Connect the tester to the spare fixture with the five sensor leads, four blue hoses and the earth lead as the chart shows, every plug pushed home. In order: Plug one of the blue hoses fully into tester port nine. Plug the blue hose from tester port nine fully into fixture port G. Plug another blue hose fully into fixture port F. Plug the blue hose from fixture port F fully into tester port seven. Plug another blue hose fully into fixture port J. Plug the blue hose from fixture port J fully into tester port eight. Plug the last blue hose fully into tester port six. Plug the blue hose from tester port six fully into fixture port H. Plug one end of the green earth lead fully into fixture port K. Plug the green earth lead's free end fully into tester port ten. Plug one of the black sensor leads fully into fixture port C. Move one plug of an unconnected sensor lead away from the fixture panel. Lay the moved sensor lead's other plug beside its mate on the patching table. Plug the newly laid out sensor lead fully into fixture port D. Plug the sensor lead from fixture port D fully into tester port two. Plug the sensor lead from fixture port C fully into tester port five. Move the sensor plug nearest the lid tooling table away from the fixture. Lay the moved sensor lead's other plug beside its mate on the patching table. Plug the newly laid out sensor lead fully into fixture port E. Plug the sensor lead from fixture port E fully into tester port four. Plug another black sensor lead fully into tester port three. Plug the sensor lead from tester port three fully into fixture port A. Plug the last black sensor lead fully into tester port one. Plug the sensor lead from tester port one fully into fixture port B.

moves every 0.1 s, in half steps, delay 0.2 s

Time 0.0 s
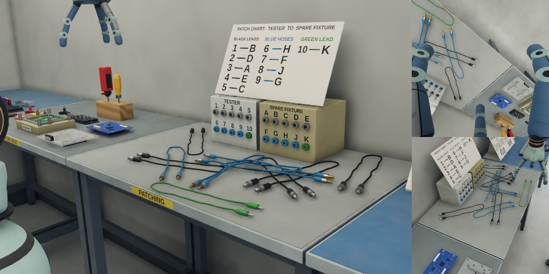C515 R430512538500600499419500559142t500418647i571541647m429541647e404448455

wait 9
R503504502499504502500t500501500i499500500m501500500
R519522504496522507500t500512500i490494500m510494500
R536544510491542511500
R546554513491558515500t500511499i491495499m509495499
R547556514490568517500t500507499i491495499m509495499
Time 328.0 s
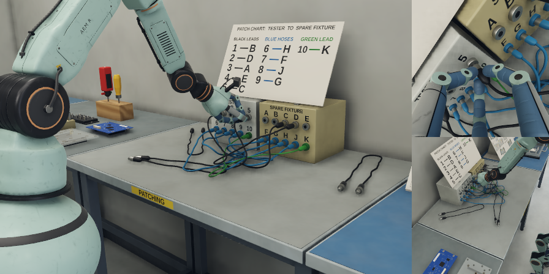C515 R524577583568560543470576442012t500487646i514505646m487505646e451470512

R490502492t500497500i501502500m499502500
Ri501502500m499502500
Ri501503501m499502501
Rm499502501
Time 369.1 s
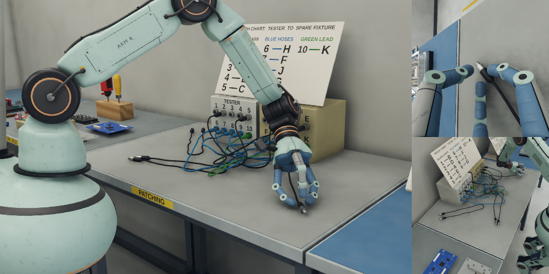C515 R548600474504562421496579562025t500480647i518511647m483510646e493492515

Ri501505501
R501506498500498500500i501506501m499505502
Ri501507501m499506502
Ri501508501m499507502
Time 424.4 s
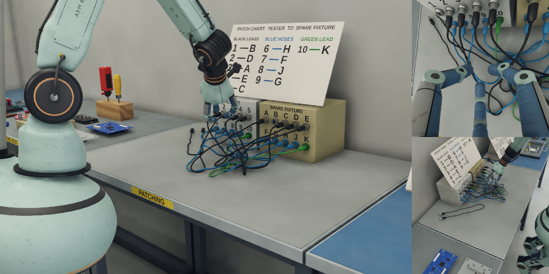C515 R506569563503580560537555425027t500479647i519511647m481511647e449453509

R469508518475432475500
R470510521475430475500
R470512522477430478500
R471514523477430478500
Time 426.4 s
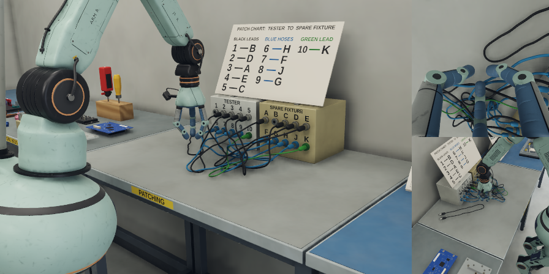C515 R486588577500600500589500546017t500483646i514508645m486508645e449460531

R504546506t500498501
R502544505
R501536503m496502502
R500530500i502501500
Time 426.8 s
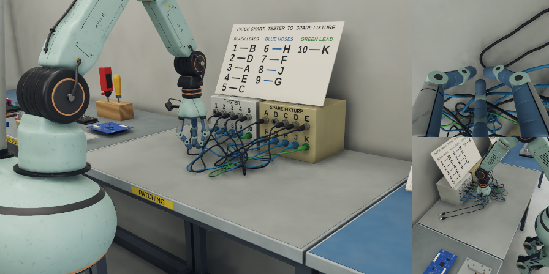C515 R487597579500600500589500546015t500483646i513507646m487508646e453465536

R500518500
hold
hold
R500500500t500504500i496498500m504497500
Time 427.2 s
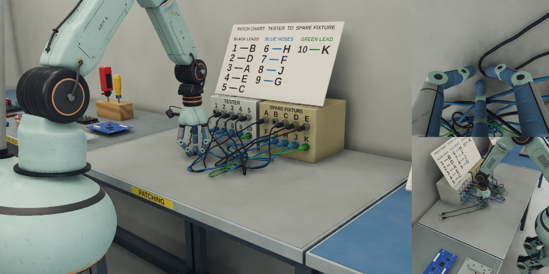C515 R488602579500600500589500546019t500483646i515509646m485509646e455469539

R496498499
R475500488497504501500t500505500m504497500
R451500478497508501500t500504500i496498500m504498500
R438500473497514501500t500511494i485491491m515491491
R435500470497522501500t500523486i472483478m528484478
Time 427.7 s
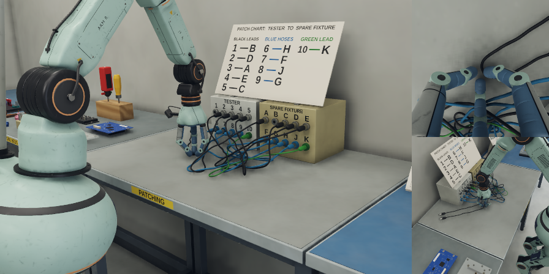C515 R485602578500600499589501545011t500487646i512507646m488507647e454468539

R434500472498526499500t500525482i469482472m531482471
R435500479498528499500t500497503i505503503m495503503
R436500483498528499500t500502499i495498498m505497497
R439500486498528499500t500510495i486492491m514492491
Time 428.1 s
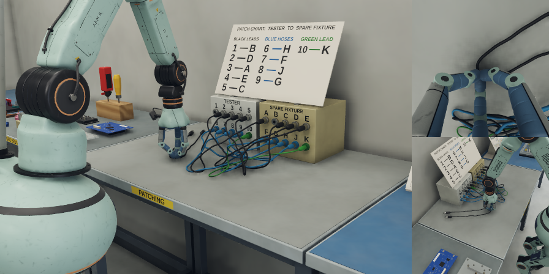C515 R471602572500600498595501532000t500494644i505502643m495503643e448463536

R437500490500526500500t500515491i480489486m520488485
R436500492503524499500t500497502i503502502m497502502
R461500495502516501500t500502499i497498498m503498498
R487500499t500498501i503502502m496502502
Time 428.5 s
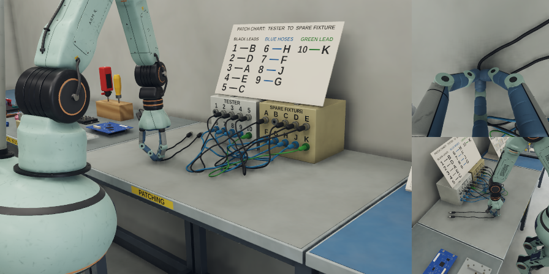C515 R457602569501600497599500511000t500493645i505503644m495503644e442460536

Rt500499501i503502502
R500500500500500500500
R483500500500502500500m499501501
R457500500502506501500i502501501
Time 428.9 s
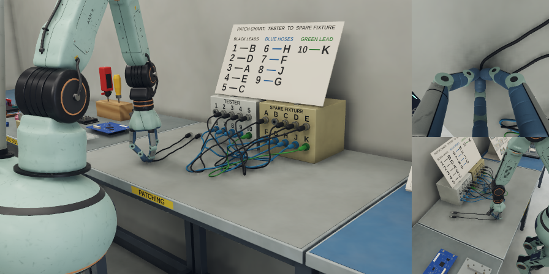C515 R452602568501600498600500504002t500490646i507504645m492504646e440459535

R442502499502506501500
R439502497502506501500i501500501
R441502498502508501500
R440502500501508503500
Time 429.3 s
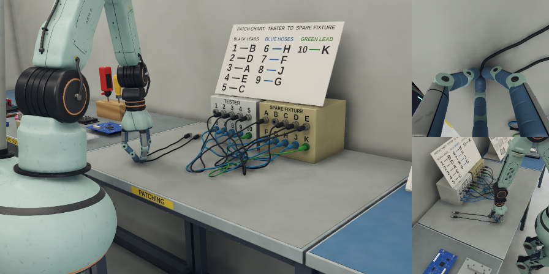C515 R444602568501600499600499501005t500490647i509506646m491505647e436459536

R458502498
R483502500
Ri501499501
R500502500
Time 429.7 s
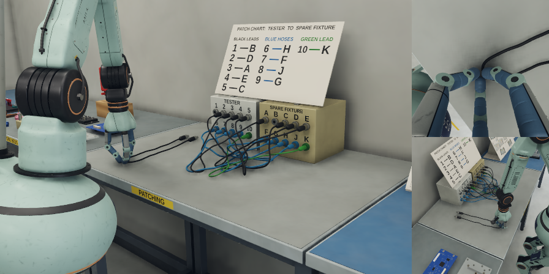C515 R433602568500600500600500496005t500490647i509506647m491505647e431458536

Rt500497500i503500501m499501500
Rt500485500i515507500m488507500
Rt500485500i519509500m487508500
Rt500488500i520509500m489506500
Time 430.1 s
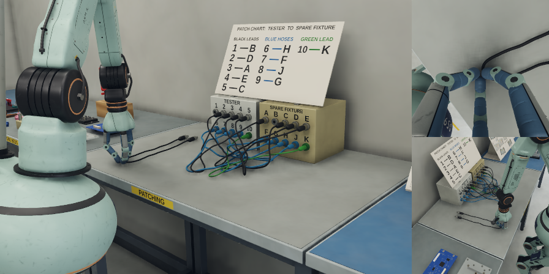C515 R432602568500600500600500496005t500490647i509506647m491505647e431458536

Ri514507499m493504500
Rt500497500m495503500
Ri502502500
Rt500502499i497500500m503498499
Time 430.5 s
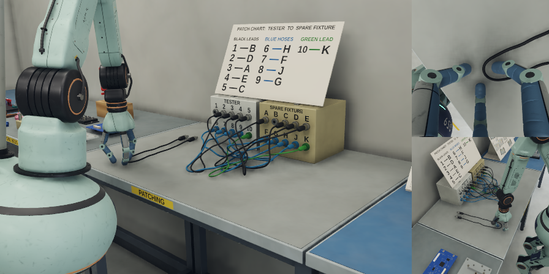C515 R432602568500600500600500496037t500475646i527514646m479512646e431458536

R500498500t500513495i483492495m516491493
R500490500t500523489i471484486m529483483
R500482500t500527485i466481479m532481477
R502468501501496498500t500488505i506503505m487507506
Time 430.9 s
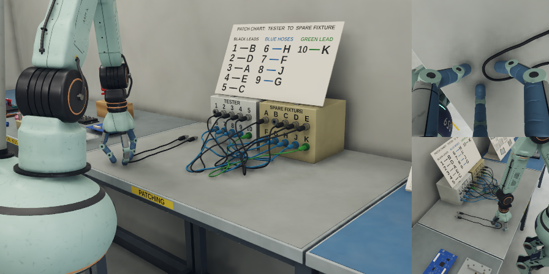C515 R432602568500600500600500496033t500478645i526515645m481511645e431458536

R505454504503490497500
R509454510505474493500
R514464514503458488500
R518474520501450486500i503502501
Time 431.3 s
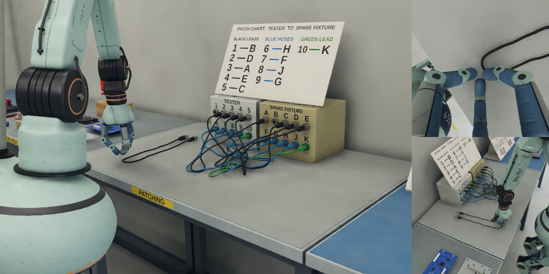C515 R433595568501600501600499500018t500481645i515508643m487507643e430454529

R518480520501448486500m499501501
R517484517500446485500
R517486517498448484500
R517486517497448481500
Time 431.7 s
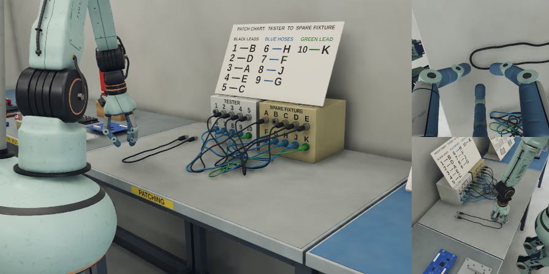C515 R437588572509599505593489535035t500474647i522512646m478512646e428451524

R517488517495448481500
R517490517494450483500
R515492517492450482500
R516492515492450482500
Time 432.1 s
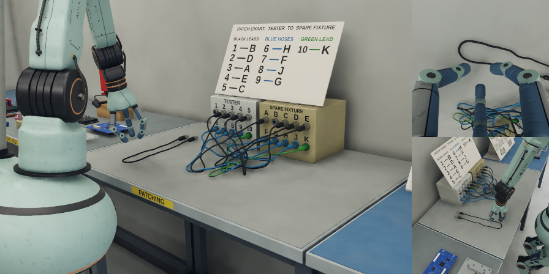C515 R441585576520598508570480569035t500474647i522513646m478513647e427451523

R516490515492448482500
R514490514491450479500
R514492514489450478500
R513494516489450478500
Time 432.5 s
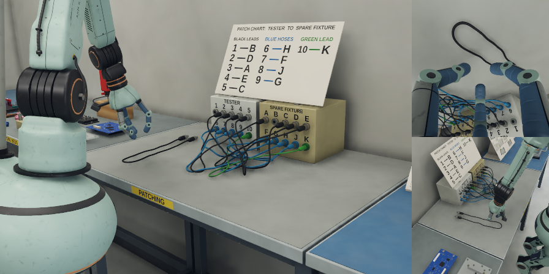C515 R444583580528595512535478591035t500474647i522513646m478513647e426451524

R514494514489452478500
R514496514487454480500
R516496515487452480500
R516496515487452478500
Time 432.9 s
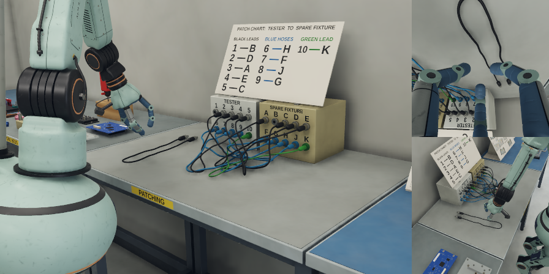C515 R448582583538591517495484599035t500474647i522513646m478513647e426451525

R514494514485452477500
R514496514485452477500
R516498515485454477500
R517498516484454474500
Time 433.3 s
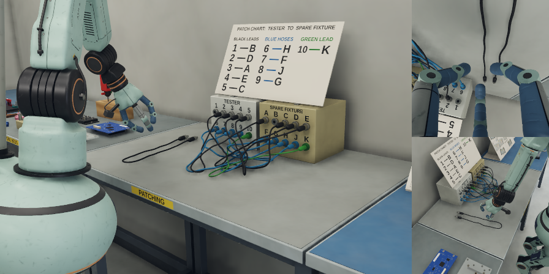C515 R451580587545586523458498591035t500474647i522513647m478513647e425452527

R517498517484454474500
R515498517484454474500
R516498515484456474500
R517500516482456474500
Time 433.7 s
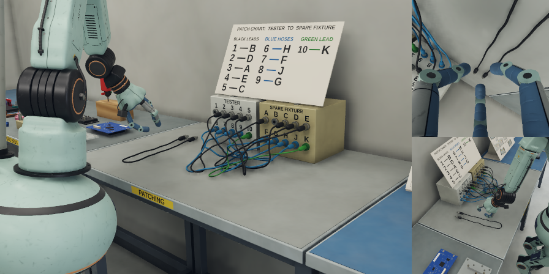C515 R455580590551581530430519569035t500474647i522513647m478513647e426453529

R519500516481456473500
R519500518481456473500
R519502518482456474500
R520504519483456472500
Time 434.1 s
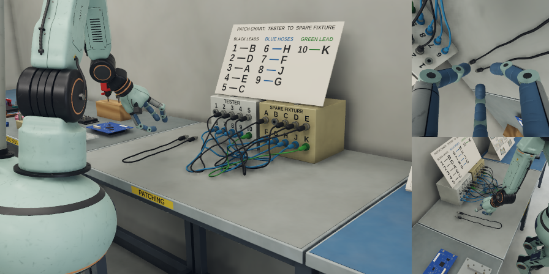C515 R459580594555575537417541538035t500474647i522513647m478513647e427455532

R522502520483456472500
R522502521483458472500
R523506522481458471500
R525508523482458469500
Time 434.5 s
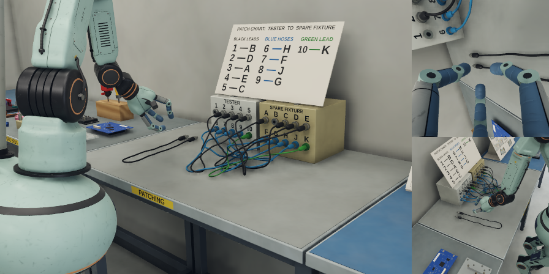C515 R463580599555569546421561503035t500474647i522513647m478513647e429456535

R527510524484458470500
R528518528483458472500
R531524531483460472500
R528530528489472478500
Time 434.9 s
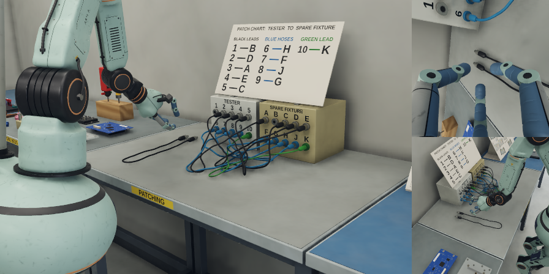C515 R469582604554564555441575470035t500474647i522513647m478513647e433460539

R520534521495488491500
R510524513
hold
hold
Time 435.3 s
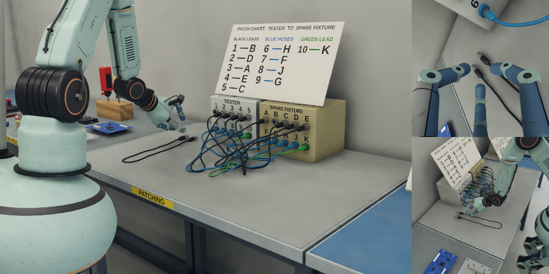C515 R474588610551562560460579453035t500474647i522513647m478513647e439466546

R501500498
hold
R503504503t500505500i496498500m504497500
R512510518
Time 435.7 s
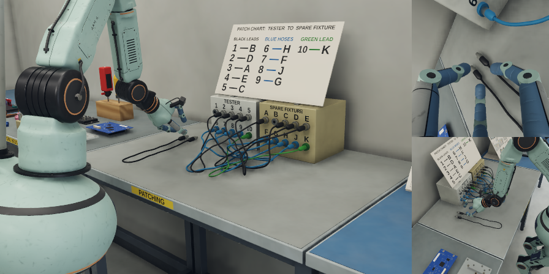C515 R475589611551562560460579453035t500474647i522513647m478513647e439467547

R522518530500498500500t500501499i499499499m502499499
R528524537501496498500t500509496i488493494m513493494
R527530534t500502499i497498499m504498499
R522530526500498500500t500510497i488494495m512493495
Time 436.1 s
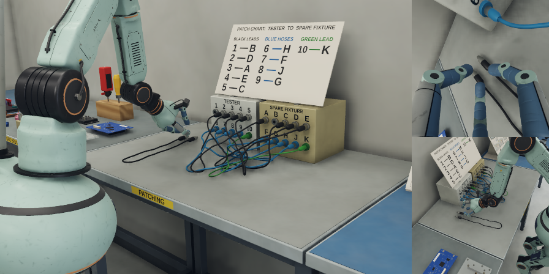C515 R478592616550562561461579453028t500478646i519511646m481511646e441470550

R512530518t500515493i483490490m517490489
R505532509t500496502i504503503m494503503
R501532503i510506506
R500518500i511507506m488508506
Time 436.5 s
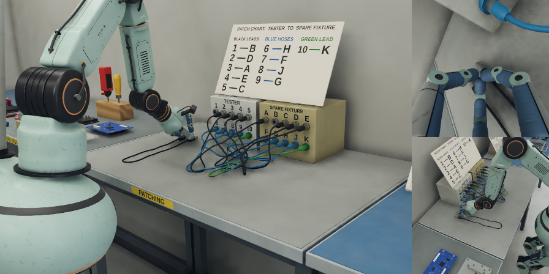C515 R482599621550562561461579452000t500491641i506503640m494502640e445477555

Ri507506503m488511507
Rm494508503
Ri506507503m494509503
Ri506507503m494509503
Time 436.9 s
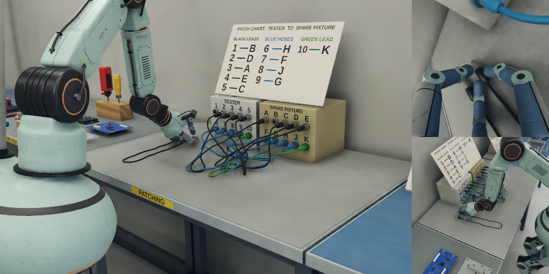C515 R482602621550561561462579452020t500479646i515506645m484506645e446480557

Ri506508503m494510503
Rt500509500i486494496m514494497
Ri483492492m518492492
Rm517493492
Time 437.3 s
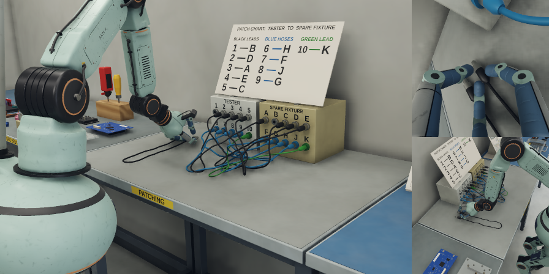C515 R482601621550561561462579452022t500479646i516507645m483507646e446480557

Ri487497494m513498493
Rt500503500i487499494m512500494
Rt500504499
Rt500505499
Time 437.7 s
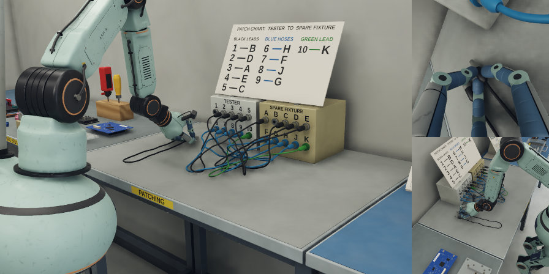C515 R482602621550562561461579452010t500487647i512503644m488503645e446480558

hold
hold
hold
R500488500t500499499
R500472500t500499498
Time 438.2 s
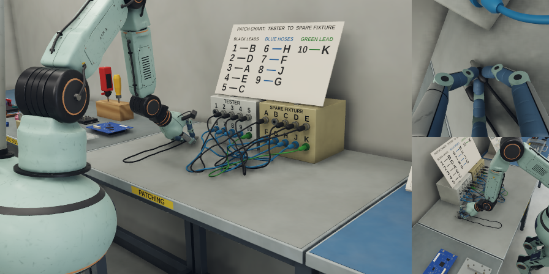C515 R482602621550561561461579452009t500489647i512504645m487504645e446480558

R499454497
R496448494
R497466497
R498490499t500501501
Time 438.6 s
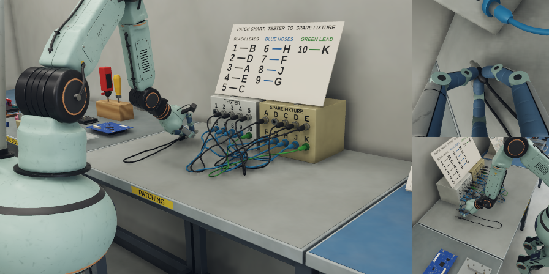C515 R482595620550561561461579452010t500487646i512504645m487504645e444476554

hold
hold
hold
R501472498
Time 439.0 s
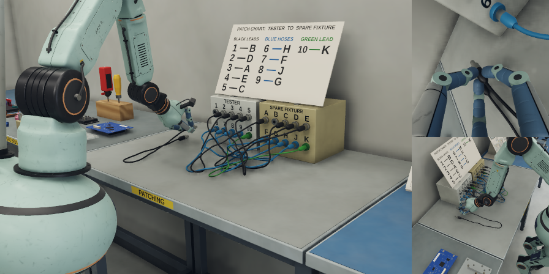C515 R482592620550562561461579452009t500488646i512504645m487504645e443472551

R503446493501500498500
R508438473498502493500
R515440457496504488500
R521450446493506486500
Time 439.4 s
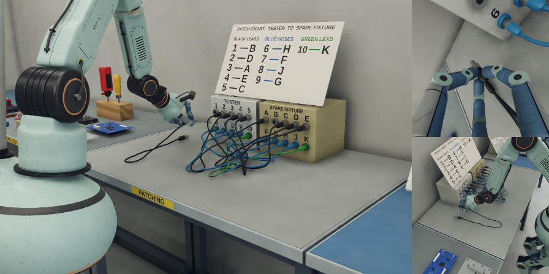C515 R482585619551561561462579452009t500488647i512504645m487504645e442468547

R525462441491508486500
R533482449489510489500
R539500462488510491500
R537512489
